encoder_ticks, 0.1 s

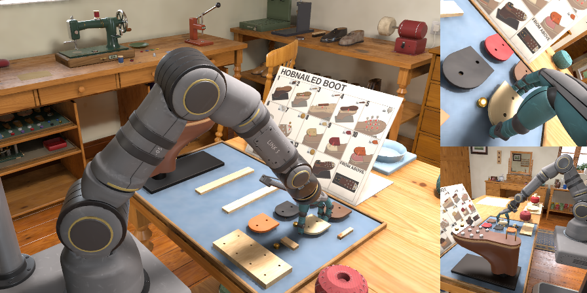R joints 32 31 20 111 1 3 -19, 535 -82 26, 0 0 -100, 100 -1 0, 63, tips 13 1 105, 18 77 106, 3 77 105. Torso joints 501. Base. Camera -140 -553 609, 58 69 -43, 76 -64 -1
2412,2402,2278,3315,2060,2087,1837,63,13,1,105,18,77,106,3,77,105,501,0,0,2048

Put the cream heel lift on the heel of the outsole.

2412,2402,2278,3315,2060,2087,1836,48,13,16,106,17,67,106,3,70,105,501,0,0,2048
